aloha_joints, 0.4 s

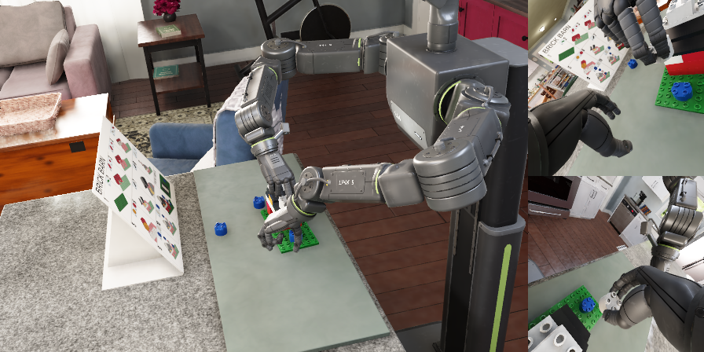R joints 92 24 -100 94 118 -53 -47, 452 42 135, 0 0 -100, -28 96 0, 25, tips 13 21 104, 20 59 105, 5 58 105, -8 35 47, -18 35 43. L joints 105 55 -124 120 56 -39 51, 489 164 92, 0 0 -100, -85 52 0, 45, tips 12 -11 104, 20 -68 105, 5 -68 105, -8 -34 55, -17 -33 50. Torso joints 811. Base. Camera 670 1156 853, -13 -86 -50, -97 21 -9
[1.827, 0.966, -2.161, 2.095, 0.971, -0.675, 0.889, 0.56, 0.012, -0.011, 0.104, 0.020, -0.068, 0.105, 0.005, -0.068, 0.105, -0.008, -0.034, 0.055, -0.017, -0.033, 0.050, 1.607, 0.418, -1.738, 1.642, 2.058, -0.928, -0.827, 0.31, 0.013, 0.021, 0.104, 0.020, 0.059, 0.105, 0.005, 0.058, 0.105, -0.008, 0.035, 0.047, -0.018, 0.035, 0.043, 0.811, 0.000, 0.000, 0.000]

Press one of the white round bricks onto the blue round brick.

[1.826, 0.967, -2.161, 2.096, 0.969, -0.675, 0.889, 0.56, 0.012, -0.011, 0.104, 0.020, -0.068, 0.105, 0.005, -0.068, 0.105, -0.008, -0.034, 0.056, -0.018, -0.033, 0.050, 1.518, 0.366, -1.805, 1.626, 1.994, -0.835, -0.856, 0.12, 0.015, 0.046, 0.095, 0.018, 0.046, 0.102, 0.005, 0.047, 0.101, -0.009, 0.036, 0.047, -0.018, 0.035, 0.043, 0.811, 0.000, 0.000, 0.000]
